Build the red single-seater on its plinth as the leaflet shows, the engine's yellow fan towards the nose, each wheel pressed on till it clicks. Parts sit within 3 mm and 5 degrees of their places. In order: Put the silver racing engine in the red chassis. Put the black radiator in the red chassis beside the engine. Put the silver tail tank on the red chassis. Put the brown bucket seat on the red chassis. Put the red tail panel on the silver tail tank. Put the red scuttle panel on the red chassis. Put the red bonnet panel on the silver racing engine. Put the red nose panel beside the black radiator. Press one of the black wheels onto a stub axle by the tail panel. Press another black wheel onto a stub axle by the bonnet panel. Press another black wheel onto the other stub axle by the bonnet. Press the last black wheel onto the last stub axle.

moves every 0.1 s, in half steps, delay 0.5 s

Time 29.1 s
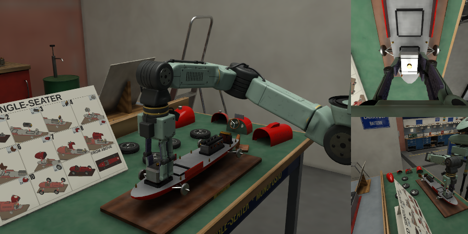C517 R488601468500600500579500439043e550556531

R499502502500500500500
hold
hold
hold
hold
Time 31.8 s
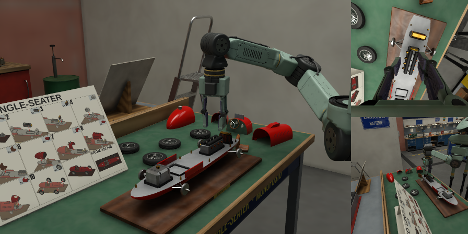C517 R533589532500600500592500462042e615555561

R557510582500492500500e563498483
R544536564501494498500e551504488
R528562537501496498500e534524498
R512580518e522540507
R503580507e513540509
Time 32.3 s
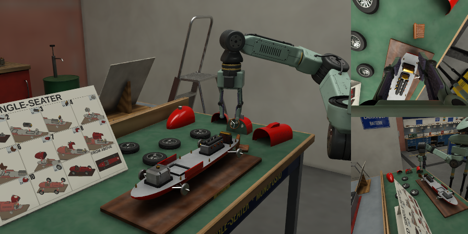C517 R548588553500600500595500469042e632554560

R500552500
hold
hold
hold
R499526502502500501500
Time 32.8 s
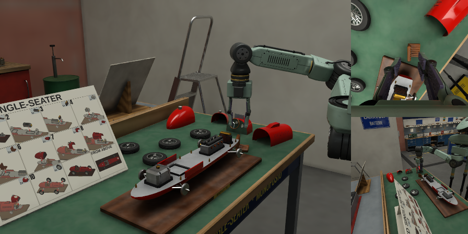C517 R557602565501600499596499474042e644560558

R499550502502502501500
R499554502e507524504
R500540500e503514502
R500520500
hold
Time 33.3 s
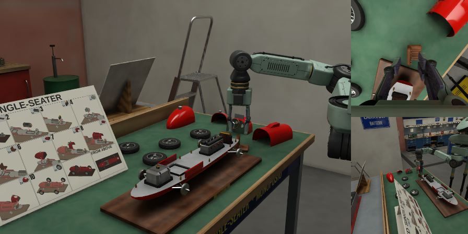C517 R557607565500600500596500473042e645563559

hold
hold
R498500499500500500460
R498500499500500500460
R500500500500500500460
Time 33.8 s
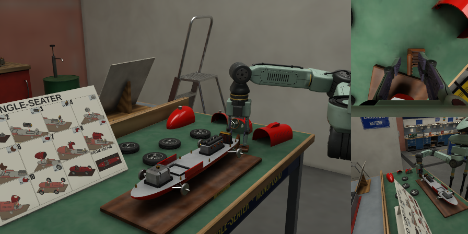C517 R556617566500600500596500473042e646568560

R500500500500500500464
hold
R500500500
hold
hold
hold
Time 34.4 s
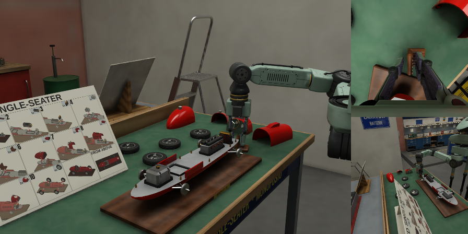C517 R556617566500600500596500473020e646568560

hold
hold
hold
R500456500
R500412500e494456491
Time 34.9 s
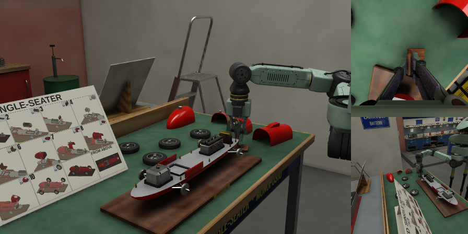C517 R556617566500600500596500473009e646568560

R500388500e489444488
R501392498e486448489
R496396495500498500500e481450488
R490404486500494500500e473450490
R470434457498482499500e462464497
R452470431498472499500e449478505
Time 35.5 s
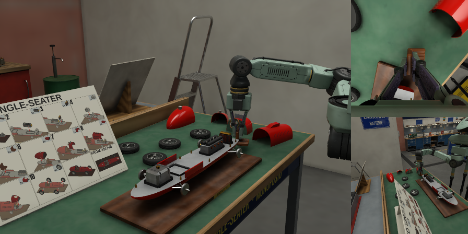C517 R556605566500600501596500473009e645561558

R441494414500466500500e442488508
R439504413500466500500e440492509
R440508412500464500500e432496509
R439508411500464500500e429496507
R439508413499466502500e425496502
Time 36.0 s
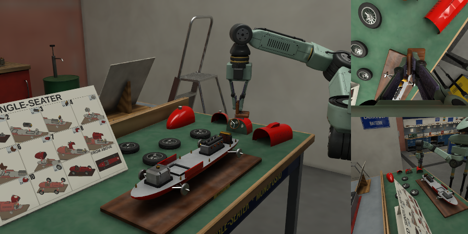C517 R552582559500600500598500481009e636550557

R439506413499464502500e420496499
R441506414499464502500e419494493
R441508414499466502500e417494489
R440508412500466500500e411496483
R441506414500466500500e411498479
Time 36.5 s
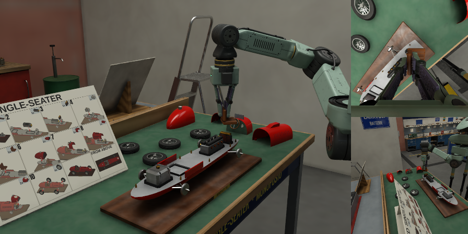C517 R538583538500600501599500510009e621548558

R441506414499466502500e413498473
R441506414499464502500e413500468
R440508412499464502500e411502462
R440508412499464502500e412504455
R440508412499464502500e414504449
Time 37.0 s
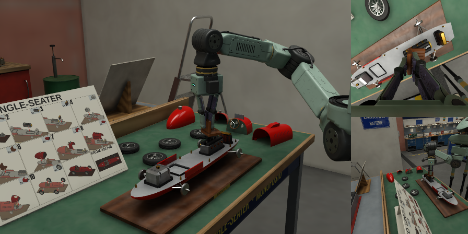C517 R520585512500600501589499545009e593546554

R445506419499468502500e424504449
R466502450499482502500
R489500484499494502500
hold
R501500503
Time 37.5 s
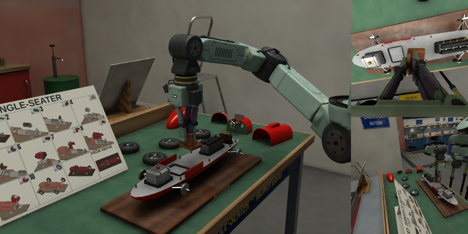C517 R505587491500600500572500570009e574547546

hold
hold
R499522502
R498544503501500498500
R498546503
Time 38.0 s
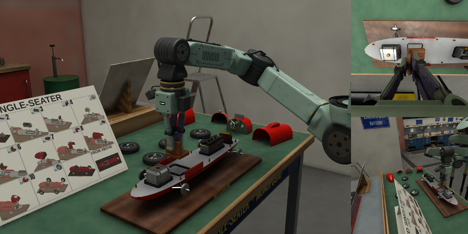C517 R498588480499600500560501580009e563547539

R497532501e500508504
R500522500
R503516499
R500514500
R500514500
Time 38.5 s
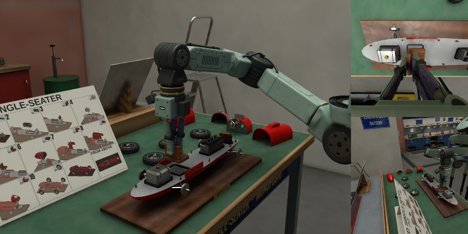C517 R497594480500600500560500580009e562551540

hold
hold
hold
R500504500500500500518
hold
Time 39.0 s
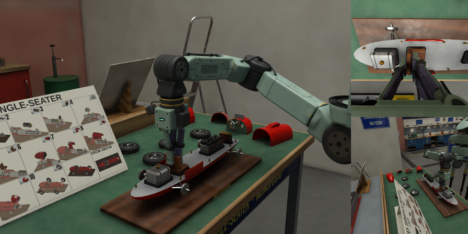C517 R497599480500600500560500580009e563552541

hold
hold
hold
hold
hold
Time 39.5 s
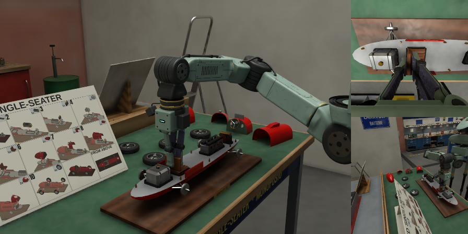C517 R497600480500600500560500580012e563552541

hold
R500460500
R501422503500502500500e504464483
R501410513500506500500e512456484
R505426529500510500540e520464494
R509466556500520500540
R514504578501528498540
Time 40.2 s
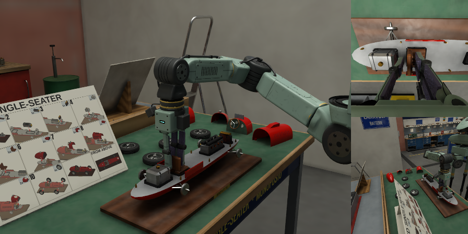C517 R497600480500600500560500580027e563552541

R516522589501532498540e550510541
R516526589500532500540e553510539
R516526586500532500540e551512535
R515526581500530500540e545512529
R509516553500518500540
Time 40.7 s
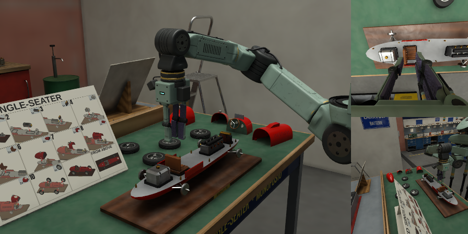C517 R499583489500600500569500572035e570546543

R504506519500506500534
hold
hold
hold
hold
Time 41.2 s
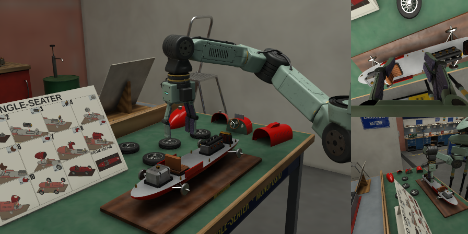C517 R503589510500600500586500552074e581548551

B502498500
B509492500
B520483500
R500502504500500500500 B530474500
B537468501
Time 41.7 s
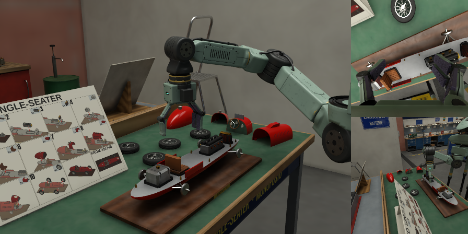C517 R503590512500600500587500549108e582549552

B541465501
B543464501
B541465500
B536469500
B530475500
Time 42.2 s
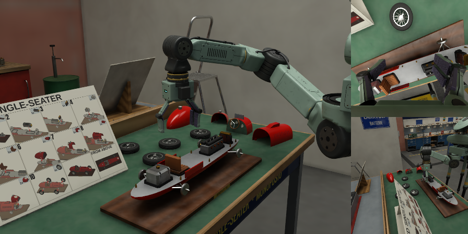C517 R501590525500600500587500549108e579549566

B520483501
B509492501
R500498496
hold
hold
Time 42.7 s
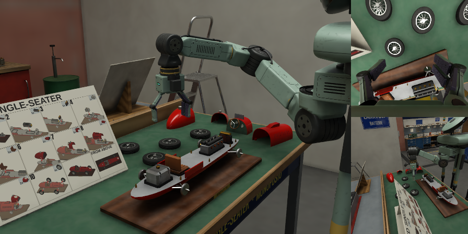C517 R495590550500600500587500549108e574549589

hold
hold
hold
R506506542500514500500
R515512584500530500500e544506521
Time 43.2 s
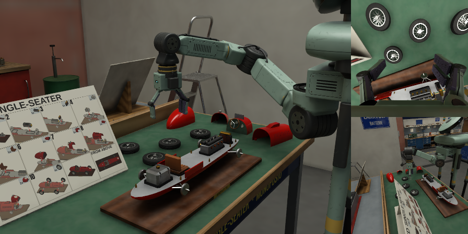C517 R493590556500600500587500550108e572549595

R518516605500538500500e551508524
R518514602500536500500e546508520
R518514602500536500500e541510517
R517514599500536500500e536508514
R518516602500536500500e533508512
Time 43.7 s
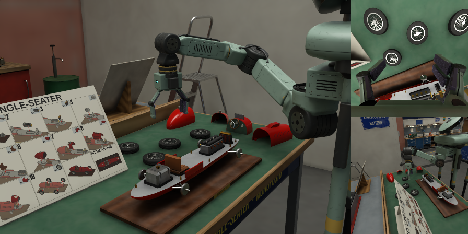C517 R494591562500600500590500544108e573549596

R516516601502536501500e527508510
R515514598503536499500e521510509
R517514599501536498500e517508506
R518514602500536500500e513508506
R517514599502534501500e508510505
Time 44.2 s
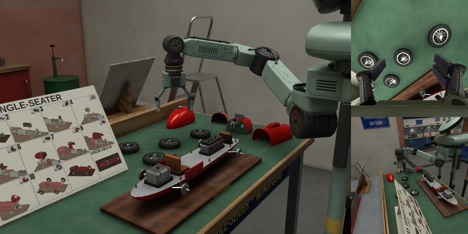C517 R499595592500600499600500507108e587552602

R517514599502534501500e501512506
R516516601502536501500e495512504
R515516598502536501500e491514503
R515514598503536499500e480512501
R517514599503536499500e472512499
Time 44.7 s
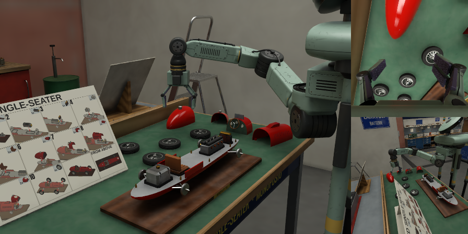C517 R504599618500600499597500475108e591555604

R514512592502534501500e466514497
R508508558502520501500
R503502518
R500500500503500499500
hold
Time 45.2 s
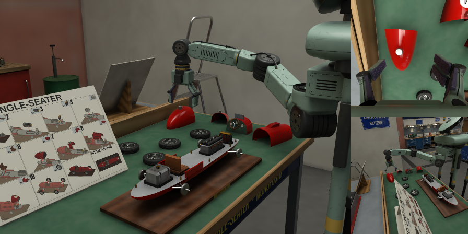C517 R508602643500600499585499447108e589558605

hold
hold
R498498499
hold
hold
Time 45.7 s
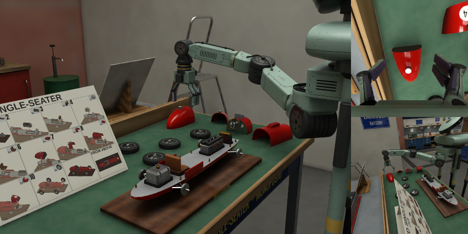C517 R510604653500600500577500436108e584560604

hold
R495518497500498500500
R489538495500496500500
R491552496500496500500
R497550498
R504540498
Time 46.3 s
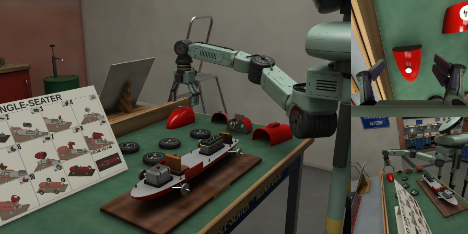C517 R510604653500600500577500437108e584560604

R508530495e517506506
R511516490
R512506489
R507506497
R497514505
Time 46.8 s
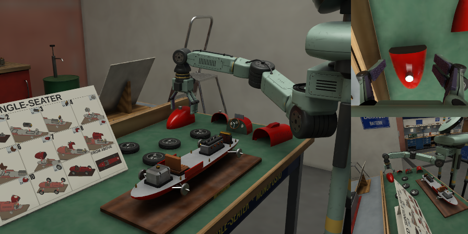C517 R508614652500600500579500438108e585565606

R494524506
R497526501
R500518500
R500506500
hold
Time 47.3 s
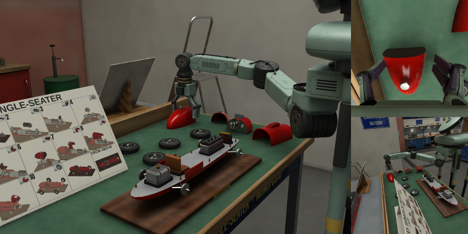C517 R510619651500600500579500438108e589566607

hold
R500500500500500500475
hold
hold
R500500500
hold
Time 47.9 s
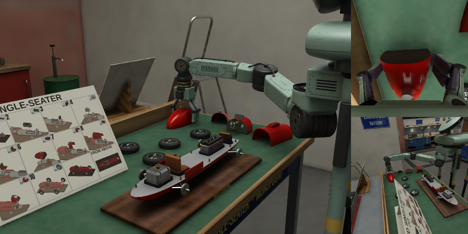C517 R510622651500600500579500438108e589568608

hold
hold
hold
hold
hold
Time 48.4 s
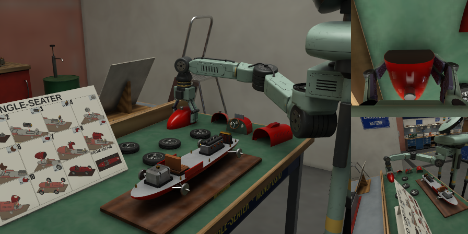C517 R510622651500600500579500438095e589568608

hold
hold
R500502500
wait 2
R500460493
R499422480e500456488
R494420446
R492452416
R490474401498502499500e528476497
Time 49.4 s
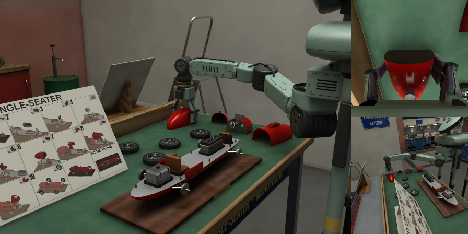C517 R510622651500600500579500438094e589568608

R491484396e522478495
R490484394e515480495
R490484394e510482495
R490484394497502501500e504480493
R489486395e498480492
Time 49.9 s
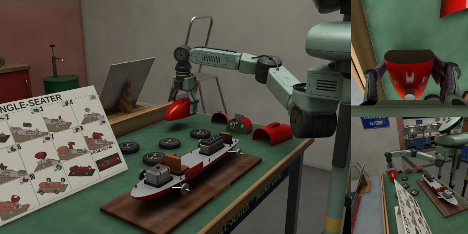C517 R508608638500600501579501438094e591560606

R488484393e492480490
R489484391e484484492
R490486394498502499500e475506498
R489484395e468508498
R487484394e465496492
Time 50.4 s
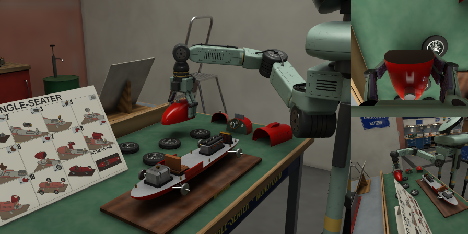C517 R505604607500600500578500437094e595553604

R488484393e465482484
R488486393499502502500e457496486
R488484393e448508488
R489484395
R491484396
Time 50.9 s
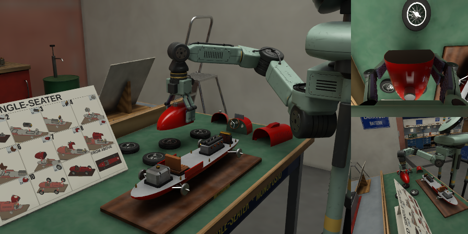C517 R502599579500600500577500436094e588551602

R490484394
R488484393498502499500e432500468
R489486395e430502465
R489486395e435490456
R490484394e440484449
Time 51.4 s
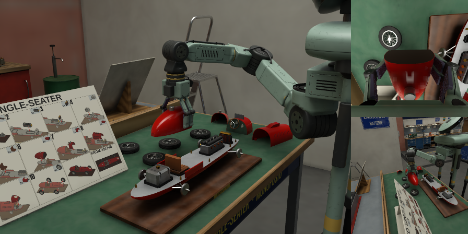C517 R499595550500600500576500435094e575550597

R489484395499502502500e431504448
R488484397e431506444
R489484395
R491484396
R490484394499502502500e441498426
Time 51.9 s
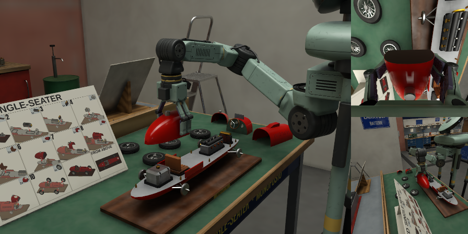C517 R497592525501600500576500434094e561548589

R490484394e439508421
R489490398e450504423
R490506408e461500427
R493522426
R497520457
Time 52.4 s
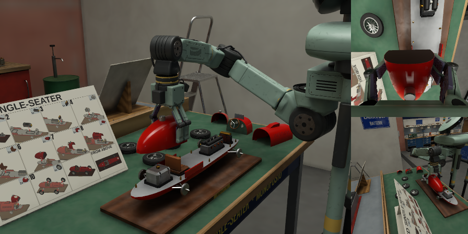C517 R494587496500600500575500434094e544546572

R498508484
hold
hold
hold
R499528502500496500500
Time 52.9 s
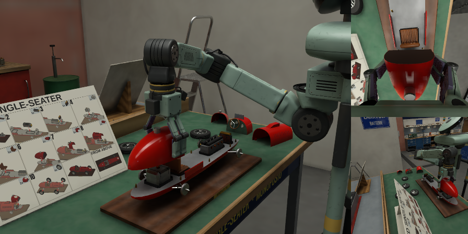C517 R492589473500600500574500433094e531547553

R501556503500492500500
R501562503501492498500e492526512
R502546501
R503534502500498500500
R501524503
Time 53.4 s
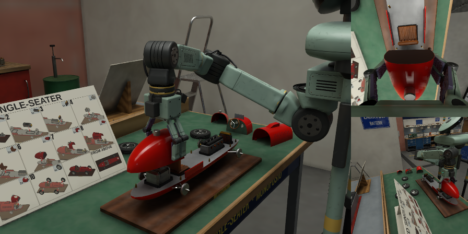C517 R492591472500600500575500434094e530549552

R499518502
R500514500
R500510500
hold
hold
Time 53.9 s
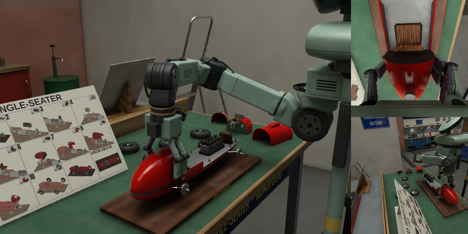C517 R492603473500600500578500437094e529554554

R500506500500500500518
hold
hold
hold
hold
hold
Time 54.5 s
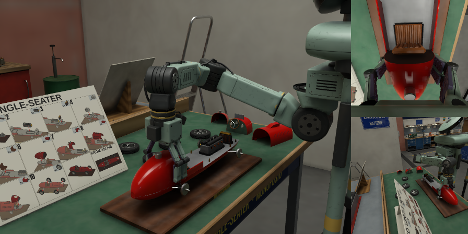C517 R492605473500600500578500437095e528555554

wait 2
R516474522
R535454546500498500508e533474545
R549462567e545478567
R559484578e550494577
R563496583501498498500e556504583
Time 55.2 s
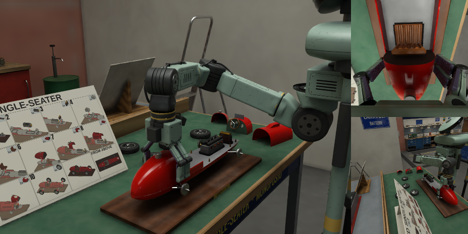C517 R492605473500600500578500437112e528556555

R563498583e560508581
R563498583501498498500e565510577
R562498585e570514576
R562498585501498498500e575518572
R565498584e580522568
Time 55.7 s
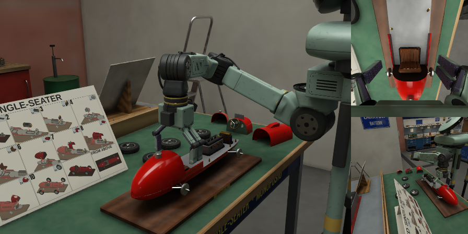C517 R503598488500600500578500438120e540552572

R565498584501498498500e583526563
R562498585e599510557
R559498586499498497500e612504551
R558498587e623498541
R554502590501498498500e630496531
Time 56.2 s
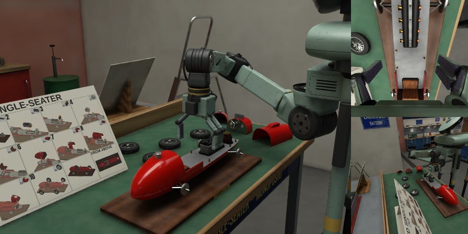C517 R518598508499600500579501439120e555555589

R552504593e639494520
R548504592501498498500e636494507
R545506596501498498500e634498498
R542508598501498498500e626498488
R537508598501498498500e610506485
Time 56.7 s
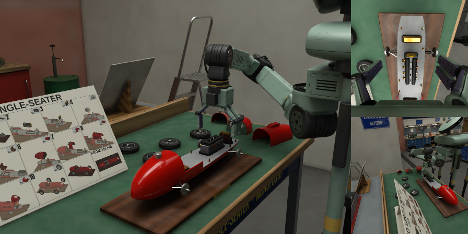C517 R534597531499600499580500440120e584559604

R534508598e600504478
R534510598501498498500e589506476
R534510598e581498471
R534510598503498499500e566508476
R535510601e558500473
